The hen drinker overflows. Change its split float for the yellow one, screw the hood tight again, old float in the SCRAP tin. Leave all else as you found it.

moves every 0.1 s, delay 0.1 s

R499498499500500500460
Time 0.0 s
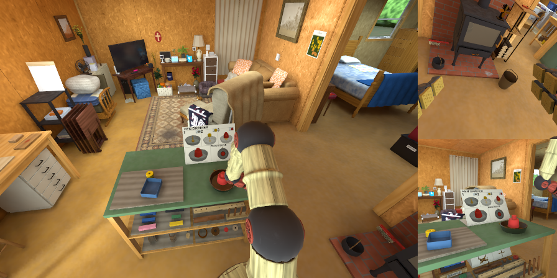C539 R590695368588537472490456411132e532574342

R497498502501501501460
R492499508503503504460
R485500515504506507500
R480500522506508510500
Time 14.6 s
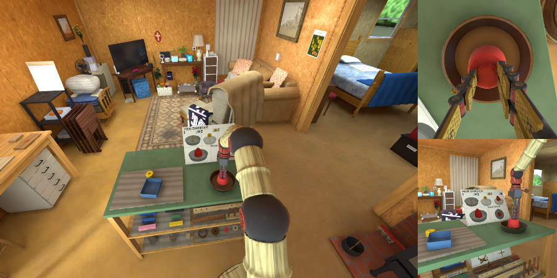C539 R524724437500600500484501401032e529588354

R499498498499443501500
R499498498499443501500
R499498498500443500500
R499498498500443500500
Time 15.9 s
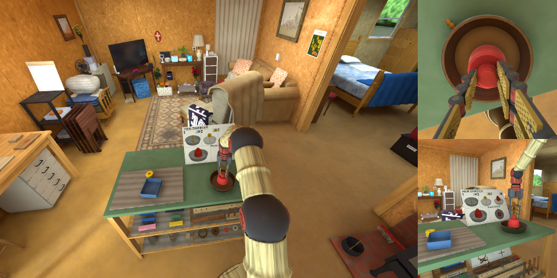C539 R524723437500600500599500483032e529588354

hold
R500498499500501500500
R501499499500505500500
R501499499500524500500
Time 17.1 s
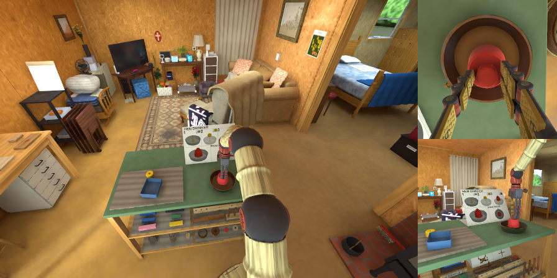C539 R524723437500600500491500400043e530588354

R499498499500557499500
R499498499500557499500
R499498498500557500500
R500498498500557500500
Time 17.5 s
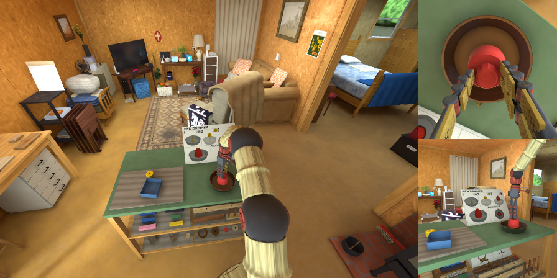C539 R524724437500600500420500440043e530588354

R500498498500557500500
R500498499500556499500
R500498499500556499500
R499498499500557500500
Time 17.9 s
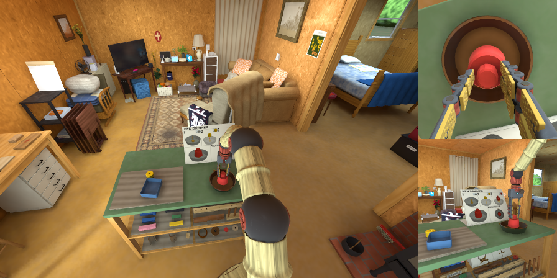C539 R524724437500600500402500518043e530588354

R499498498500557500500
R500498498500557500500
R500498498500557499500
R500498499500557499500
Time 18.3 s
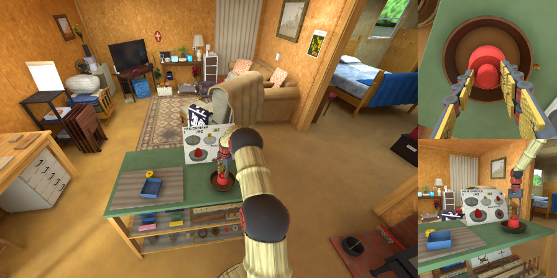C539 R524724437500600499448500585043e530588354

R499498499501557500500
R499498499501557500500
R500497498500557500500
R500497498500557500500
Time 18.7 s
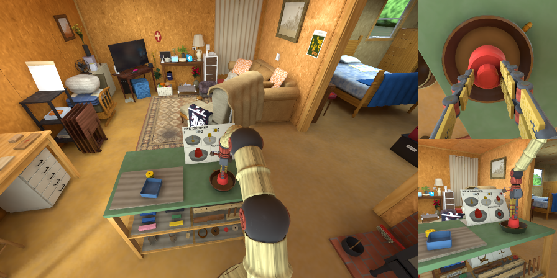C539 R524724437500600500528500596043e530588354

R499498499500557499500
R499499499500557499500
R499498499500553500500
R500498498500534500500
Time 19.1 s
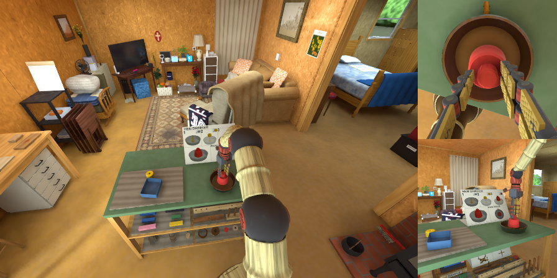C539 R524724437500600500590500544043e530588354

hold
hold
hold
R499498499501500500460
R499498499501500500460
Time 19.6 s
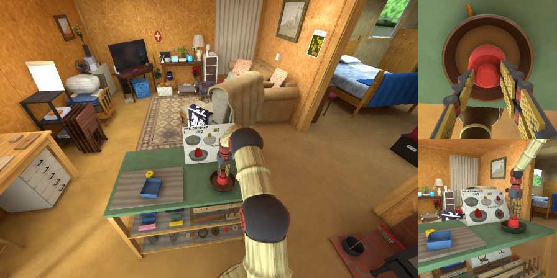C539 R524724437500600500597500525043e530588354

R500498498500500500460
R500498498
R500498499500500500463
hold
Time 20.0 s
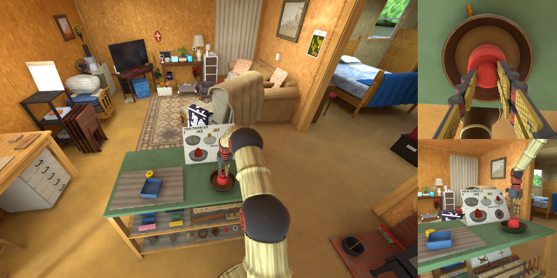C539 R524724437500600500597500525033e530588354

hold
hold
hold
hold
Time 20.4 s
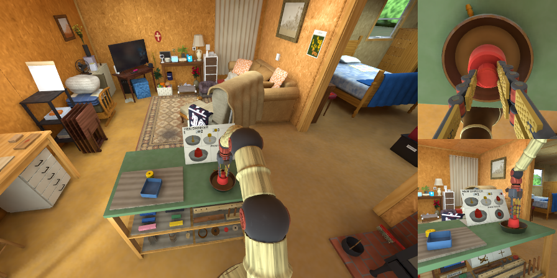C539 R524724437500600500597500525032e530588354

R499498499500487500500
R499498499500465500500
R499498499500449500500
R499498499500444500500
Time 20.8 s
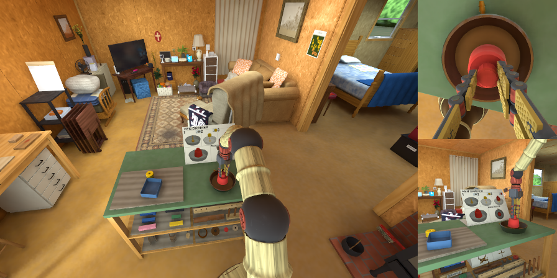C539 R524724437500600500584500554031e530588354

R499498499500443501500
R499498499500442501500
R499498499500442501500
R499498499500442501500
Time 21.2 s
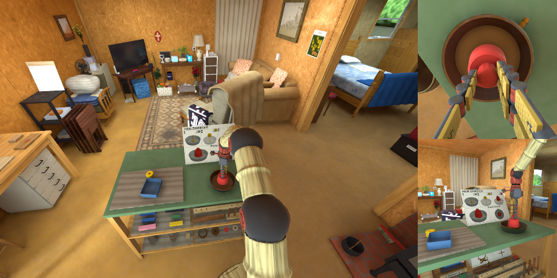C539 R524723437500600500527500596031e529588354

R499498498500443501500
R498498498500443501500
R498498498500442501500
R499498498499442501500
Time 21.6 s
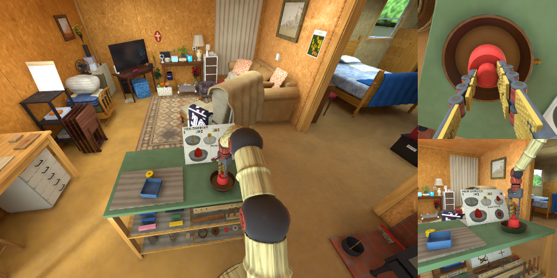C539 R524723437501600500438500578031e529588354

R499498498499443501500
R499498498500443501500
R499498498500443500500
R499498497500443500500
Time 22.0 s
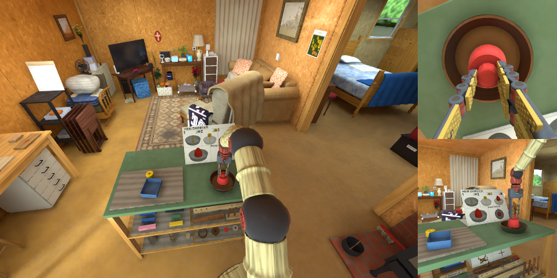C539 R524723437500600500400500506031e530588353

R499498497500443501500
R499498497500443501500
R499498497499443500500
R499498498499443500500
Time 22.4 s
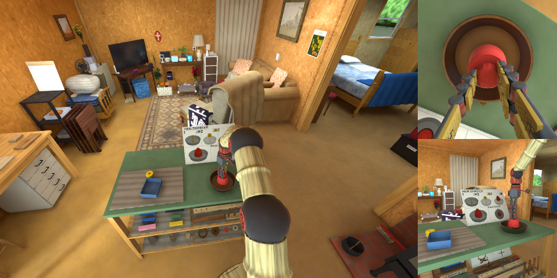C539 R524723437500600501429501430031e530588353

R500498498499443501500
R500498498499443501500
R500498498499443500500
R500498498499443500500
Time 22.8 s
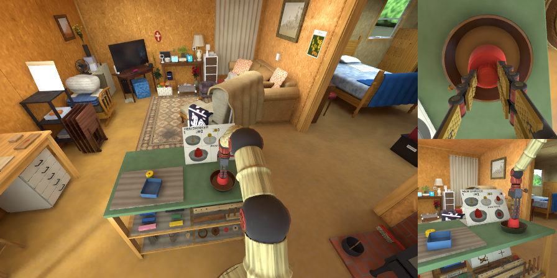C539 R524723437500600501494501400031e530588353

R500498498499443500500
R500498498499443500500
R500498498500443500500
R500498499500443500500
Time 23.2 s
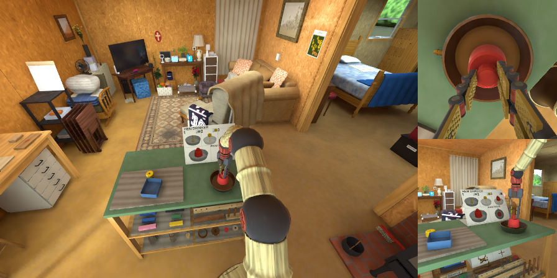C539 R524723437500600500577501436031e530588353

R500498499500455500500
R500498499500478500500
R500498499500494500500
hold
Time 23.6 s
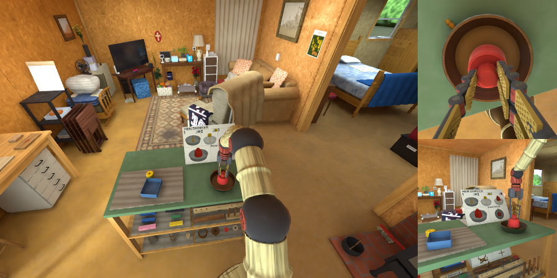C539 R524723437500600500598500482031e530588354

hold
R499498499500500500511
hold
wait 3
R500498498
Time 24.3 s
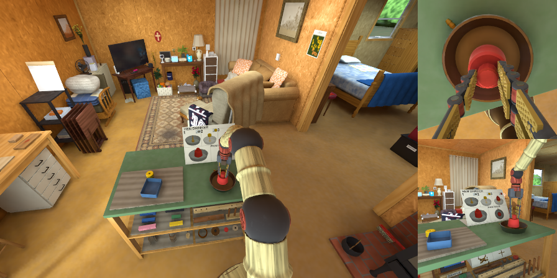C539 R524723437500600500598500482036e530588354

hold
hold
R500498498500513500500
R499498499500535499500
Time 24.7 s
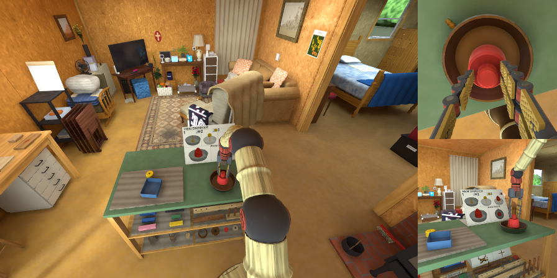C539 R524723437500600500598500480043e530588354

R499498499500551499500
R499498498500556500500
R500498498500557500500
R500498498500557500500
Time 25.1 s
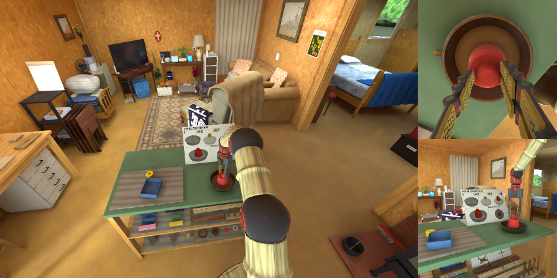C539 R524723437500600500560500420043e530588353

R500498499500557499500
R500498499500557499500
R499498499500557499500
R499498498500557500500
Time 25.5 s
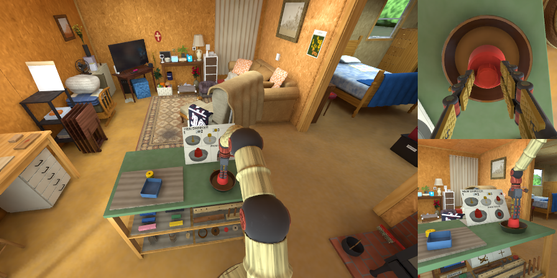C539 R524723437500600500481500402043e530588354

R500498498500557500500
R500498498500557500500
R500498499500557499500
R499498499500557499500
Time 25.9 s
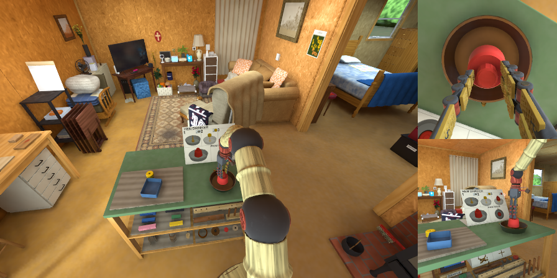C539 R524723437500600500414500448043e530588354

R499498498500557500500
R500499498500557500500
R500498498500557500500
R500498499500557499500
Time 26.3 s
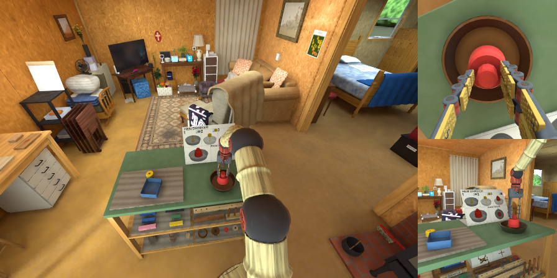C539 R524723437500600500404500529043e530588354

R499498498500557499500
R499498498500557500500
R499498498501557500500
R500498499501556500500
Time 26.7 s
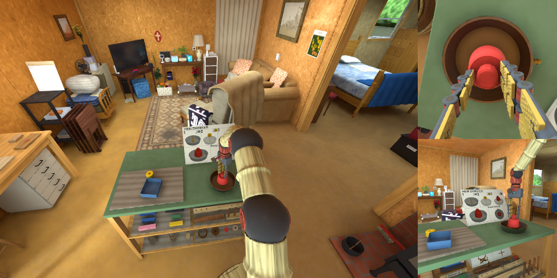C539 R524723437500600500457500591043e530588354

R500498499500556500500
R500498499500557500500
R500498498500557499500
R499498498500557499500
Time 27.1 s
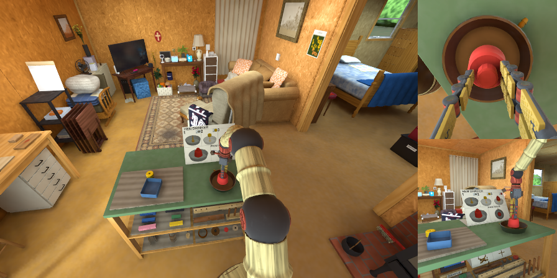C539 R524723437500600500538500592043e530588354

R499498499500545500500
R499498499500522500500
R500498498500506500500
hold
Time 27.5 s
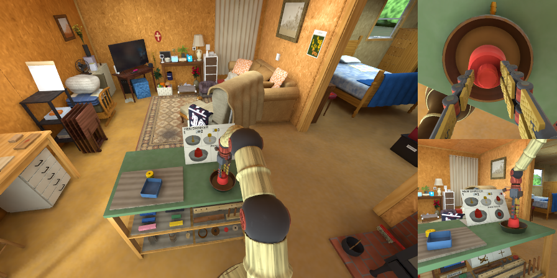C539 R524723437500600500578500562043e530588354

hold
R500498499501499500460
R499498499500499500460
R499498498500500500460
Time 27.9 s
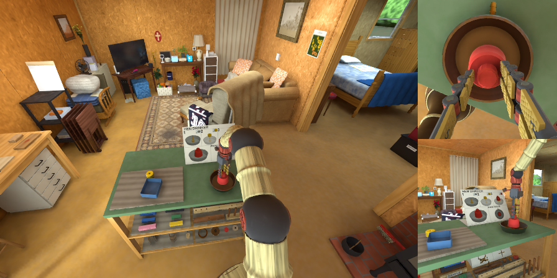C539 R524723437500600500578500562043e530588353

hold
hold
R500498499500500500463
hold
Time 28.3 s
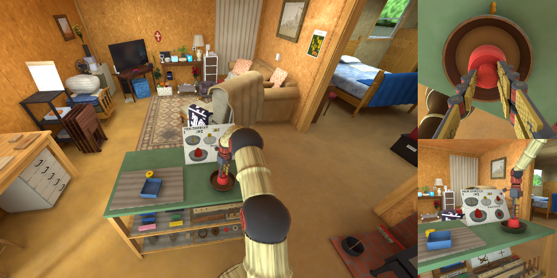C539 R524723437500600500579500562033e530588353

hold
hold
hold
R499498498500487500500
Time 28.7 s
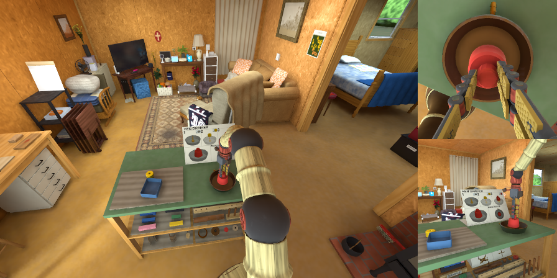C539 R524723437500600500579500562032e530588354

R499497498500465500500
R499497498500449500500
R499496498500444500500
R499496498500443501500
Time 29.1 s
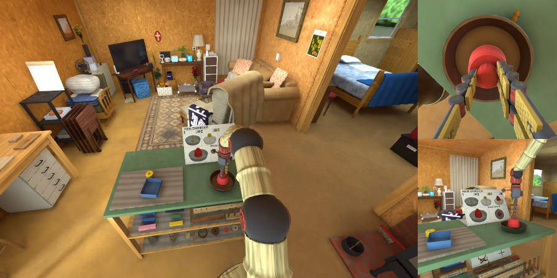C539 R524723436500600500545500589032e529588353

R499495498500443501500
R499495499500443501500
R499494499500443501500
R499494499500443501500
